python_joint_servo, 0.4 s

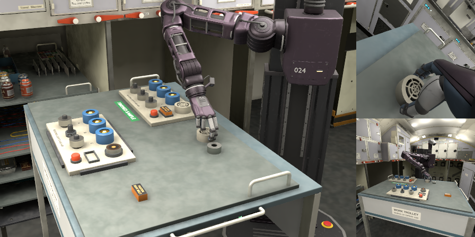R joints 48 108 -80 133 86 -24 -12, 303 -316 833, 0 0 -100, 82 57 0, 57, tips 13 4 105, 20 73 106, 5 74 105, -8 34 56, -18 33 50. Torso joints 586. Base. Camera 1550 -218 1438, -90 -14 -41, -15 99 0
arm.servo_j([0.846, 1.885, -1.391, 2.319, 1.500, -0.412, -0.208])
arm.gripper.move(0.057)
arm.move_thumb(0.013, 0.004, 0.105)
arm.move_index(0.020, 0.073, 0.106)
arm.move_middle(0.005, 0.074, 0.105)
arm.move_ring(-0.008, 0.034, 0.056)
arm.move_little(-0.018, 0.033, 0.050)
torso.move(0.586)
base.move(0.000, 0.000, 0.000)

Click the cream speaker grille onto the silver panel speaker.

arm.servo_j([0.870, 1.916, -1.338, 2.299, 1.485, -0.453, -0.064])
arm.gripper.move(0.056)
arm.move_little(-0.018, 0.033, 0.049)
